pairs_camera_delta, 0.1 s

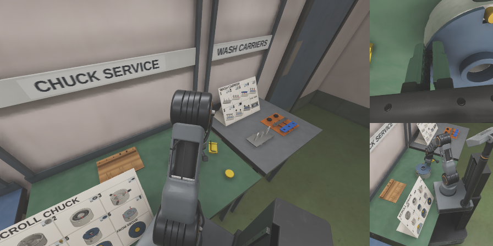R 61 180 814, 0 76 65, -86 34 -39, 8. Base. Head -59 41. Camera 765, 0 -76 -65

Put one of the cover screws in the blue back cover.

position x=+0 y=+1 z=+1 grip=+15 | base forward=+0 left=+0 turn_left=+0.0
